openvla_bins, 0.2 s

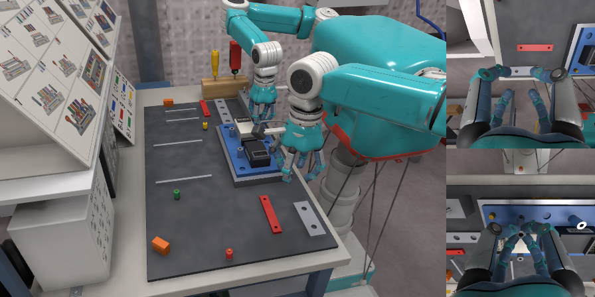R 122 -92 1026, 0 80 60, -55 50 -67, 8, tips 0 -10 121, 11 0 121, 0 12 121, -11 0 122. L 150 46 673, -1 80 60, -82 -35 45, 44, tips 0 29 123, 28 0 123, 0 -28 123, -28 0 123. Base. Camera 636, 1 -80 -60

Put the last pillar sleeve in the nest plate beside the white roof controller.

128 129 128 128 128 128 0 128 128 128 128 128 128 128 128 128 128 128 128 128 128 128 128 128 128 89 128 128 128 128 128 128 128 128 128 128 128 128 128 128 128
